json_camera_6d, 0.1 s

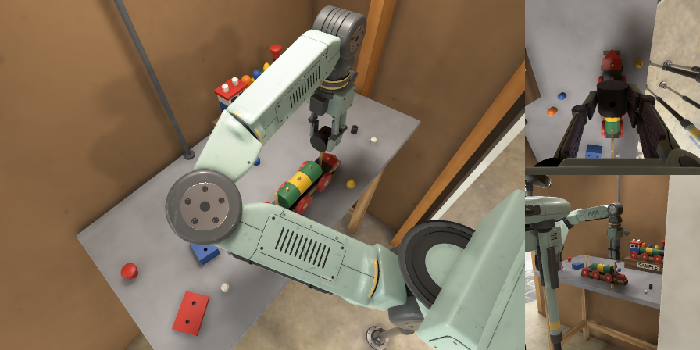R 147 -94 663, 8 59 80, 72 52 -46, 46. Base. Camera 667, -9 -59 -81
{"arm": {"position": [0.147, -0.094, 0.663], "rotation": [0.689, -0.614, 0.385, 0.720, 0.522, -0.457], "gripper": 0.046}, "base": [0.000, 0.000, 0.000]}

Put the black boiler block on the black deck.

{"arm": {"position": [0.148, -0.087, 0.672], "rotation": [0.687, -0.616, 0.386, 0.722, 0.520, -0.457], "gripper": 0.036}, "base": [0.000, 0.000, 0.000]}
